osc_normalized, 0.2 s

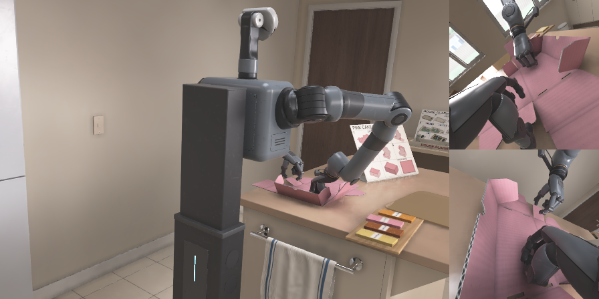R 493 -62 -3, -1 2 -100, 57 82 1, 0, tips 14 47 102, 24 44 104, 6 44 69, -13 41 62. L 591 122 29, -2 -10 -100, 0 100 -10, 34, tips 16 -12 110, 27 -80 111, 6 -44 75, -13 -40 67. Base. Camera -1009 -811 557, 74 63 -22, 65 -75 5

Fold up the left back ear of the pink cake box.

[0.000, 0.000, 0.000, 0.000, 0.000, 0.000, 1.00, 0.000, 0.000, 0.000, 0.000, -0.006, 0.000, 0.000, 0.000, 0.000, 0.000, 0.000, 0.000, -0.001, 0.046, 0.023, 0.010, 0.074, -0.008, 0.41, 0.004, 0.007, 0.004, 0.001, 0.019, 0.000, 0.000, 0.000, 0.000, 0.000, 0.000, 0.000, 0.000, 0.000, -0.002]
